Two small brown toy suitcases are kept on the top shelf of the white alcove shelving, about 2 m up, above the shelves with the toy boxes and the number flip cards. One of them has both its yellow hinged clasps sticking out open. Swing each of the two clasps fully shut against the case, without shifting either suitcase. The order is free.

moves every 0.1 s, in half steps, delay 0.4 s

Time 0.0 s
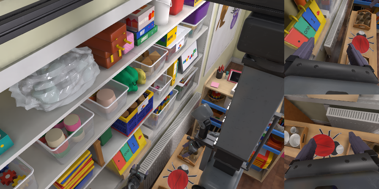C543 R580928526437578506519507598094e696856505 L491898471521557579591519463094e508873351

hold
R500496500 L500496500
R500488500e500488500 L500488500e500488500
R500476500e500474500 L500476500e500474500
R500464500e500464500 L500464500e500464500
R500456500e502458501 L500456500e499460502
R500450500e502454504 L500450500e497456500
R500454500e500456503 L500454500e497458500
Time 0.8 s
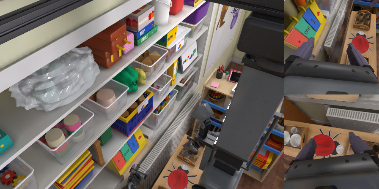C543 R580926526437578506519507598094e696854505 L491896471521557579591519463094e508872351

R500460500e500462500 L500460500e500460500
R500462500e500462500 L500462500e500460500
R499460502e500460500 L500460500e500460500
R500462500e498462499 L500462500e502460501
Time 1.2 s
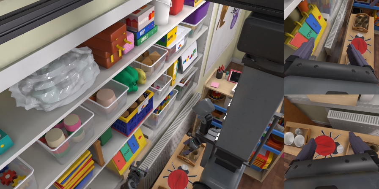C543 R580916526437578506519507598094e696845505 L491886471521557579591519463094e508863351

R500462500e500460497 L500462500e502460501
R500458500e500458500 L500458500e500458500
R500456500e500458500 L500456500e498458499
R500460500e500460500 L500460500e500460500
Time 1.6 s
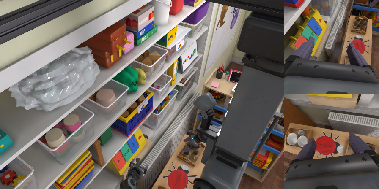C543 R580907526437578506519507598094e696836505 L491877471521557579591519463094e508854351

R500462500e500460500 L500462500e500460500
R500460500e500460500 L500460500e500460500
R500460500e500460500 L500460500e500460500
R500464500e500462500 L500464500e500460500
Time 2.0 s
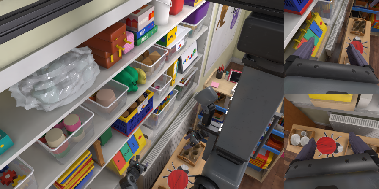C543 R580898526437578506519507598094e696827505 L491868471521557579591519463094e508845351

R500470500e498466496 L500470500e503464500
R500480500e498474496 L500480500e504472501
R500492500
hold
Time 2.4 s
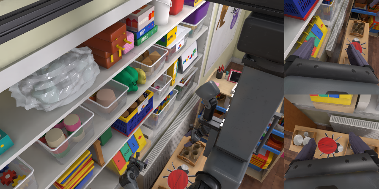C543 R580889526437578506519507598094e696818505 L491859471521557579591519463094e508836351

hold
hold
hold
R477488491500498497472 L505480504504500501460
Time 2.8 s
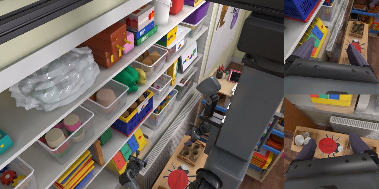C543 R580886526437578506519507598094e695813505 L491856471521557579591519463094e509830351

R453476480501496496500 L510460507509498502460
R429462475502494497500 L510446510513496502460
R420452470501494498500 L514436511518498503460
R416440472500492503500 L515430514520498503460
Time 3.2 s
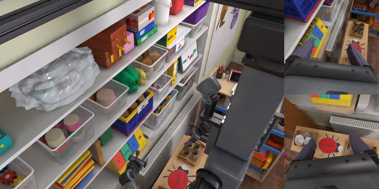C543 R580886526438578506519508598094e696813505 L491855471521557580591519463094e509830351

R416434475500490507500e424532536 L516430512520498500460
R422428474498490509500e423530533 L518430513520500500460
R425424474496490509500e422522534 L516430512522500501466
R429420475494490511500 L516430512522500501500e515512506
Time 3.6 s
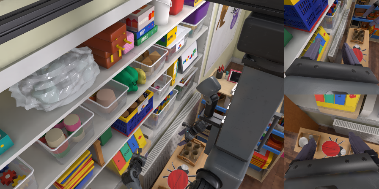C543 R564876520439579505515506599094e685818513 L494842473518548586591525467056e510831349

R432416474493488512500 L517432510520500500500
R437414474492488511500 L517430510520500500500
R442410474493488510500 L516428512520500500500
R447406474493486510500e426470550 L517430510520500500500
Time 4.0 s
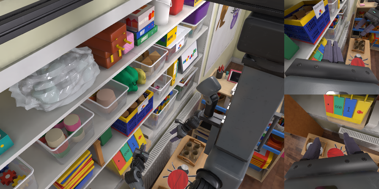C543 R546860515433575499507508599066e668825521 L497827476517534592591530472000e512832349

R455404474491486508500e437448558 L516430509523500499500
R462400477491488508500e445428561 L516430509523500499500
R467398478494488508500e450428555 L513430510520498500500
R473396480497490508500e454424548 L511428508520498500500
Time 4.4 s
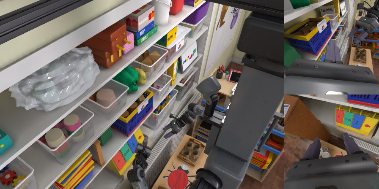C543 R533841508428568488497514599066e650825529 L501811478517520597591534477000e513834351

R477396481497492508500e459418542 L512428507520498500500
R482394484497492508500e462416534 L512428507520498500500
R485392486500494507500e464422528 L511430508520496500500
R487392490501496508500e471420523 L510428507520496500500
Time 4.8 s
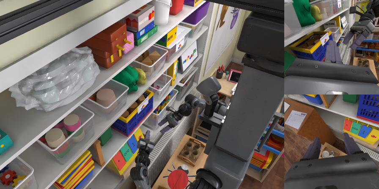C543 R525818503425563478487518597066e637811542 L504796480516504599591537483000e515836355

R490392490502498511500e481418519 L510430507520496500500
R492390491503502512500e482422514 L508428506520494500500
R492392494505504514500e486420509 L511428506518494499500
R494390495506504515500e488426506 L508430506518494499500
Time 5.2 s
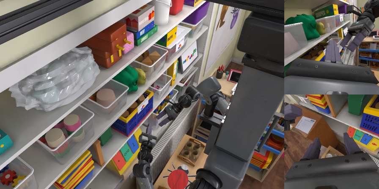C543 R521795500423559474482518597066e629793550 L507780482514489598592539491000e516838361

R494390498507506518500e493426502 L507430508518494499500e504502525
R494392498506508519500e491434498 L507430508517492498500e507502550
R496388499506510519500e491434496 L506428505518492496500
R497388500506510519500e495434494 L506430505518490496500
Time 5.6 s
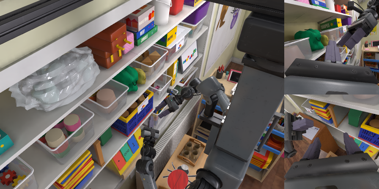C543 R519771498418552477482513597066e625775553 L509764483510475596592539501000e517838369

R497388500506510522500e499438492 L504430505515490496500
R497390500505512524500e501438488 L505430506515490496500
R497388500505512524500e498440486 L505430506516488495500
R499386502503512522500e492444484 L505430506515488494500
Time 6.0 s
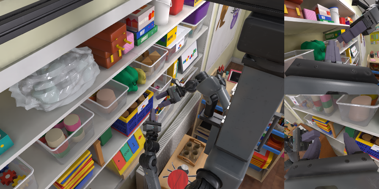C543 R518746498410541485487506599066e622760553 L510748485504461592592536512000e518838380

R499388502503514522500e501438481 L505430506514488495500
R499388502502514524500e501440478 L504432505514488495500
R500388503502516524500e491446476 L506432505513486492500e507476555
R500390503503516522500e494440471 L506432505513486492500e488466543
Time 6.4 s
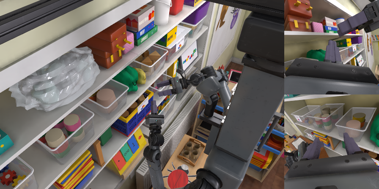C543 R518721498403525495495501600066e622746550 L511732486494451587592531524000e521837392

R499388504503516520500e502436467 L505432506513486492500e469456535
R498388506503518520500e493438462 L507432508512484491500e432434517
R498390506503520520500e487438458 L508432506510484490500e390396498
R496392505502522517500e498432449 L505432504510484490500e377360491
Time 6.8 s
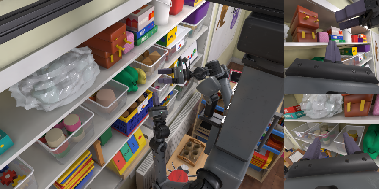C543 R517696498401508506506499600066e621732545 L513717487484443580591524535000e523832406

R498390506501522516500e498430442 L503434502511482488500e395332497
R500388510502526514500 L504434501512482487500e423314503
R500396510504528511500 L504436501511484486500e456312509
R501420508504524508500 L504448498508488489500e483354510
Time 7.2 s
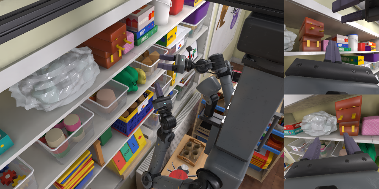C543 R517675499402495518518499598066e620718537 L514704489473439574588516545000e507816409

R501448506501516506500 L504464498506492492500e500402507
R500476503500508503500 L503482500e501452506
Le502484501
R500500500 L501500498
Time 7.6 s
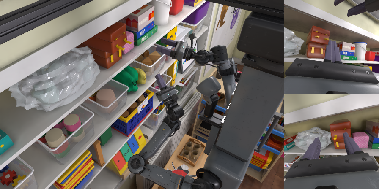C543 R517648501409484538539499592066e617703522 L516688489457436564581503558000e490777409

hold
B501500500
B509500500
B522500500
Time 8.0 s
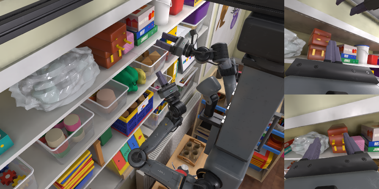C543 R517643502411483543544500590066e616699517 L516685489454436561580500560000e490764410

B537500500
B548500500
B554500500
B555500500
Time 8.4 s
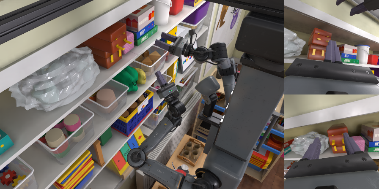C543 R515644504411483543544500590066e615699518 L514685490454436561580500560000e489764411

B550500500
B539500500
B525500500
B510500500
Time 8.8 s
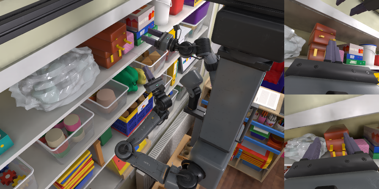C543 R497643516411483543544500590066e599699529 L496685503454436561580500560000e473764422

hold
hold
hold
hold
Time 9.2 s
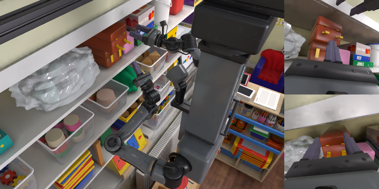C543 R484643525411482543544500590066e584699539 L483685512454436561580500560000e458764432

hold
R486494509496504495500 L479492515e490486480
R471488516494506488500 L459482529e483470462
R465490517491508486500 L448478534e483474462
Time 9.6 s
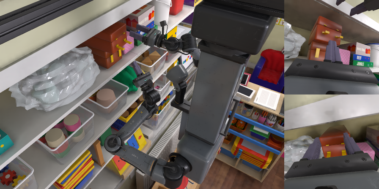C543 R485643524411483543544500590066e584699539 L484685511454436561580500560000e458764432

R464494518491508486500 L449482535e490494480
R460498520494508485500 L453484530
R459498522492508487500 L460482527
R456500522493508490500 L472472517
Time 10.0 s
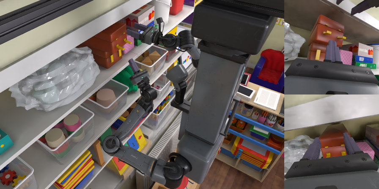C543 R481642527412489546546500589066e582697535 L478682515454436561580500560000e456761429

R453502523496506492500 L486460509
R453502523 L496450502
R455500524 L504442498
R454500525 L505434496
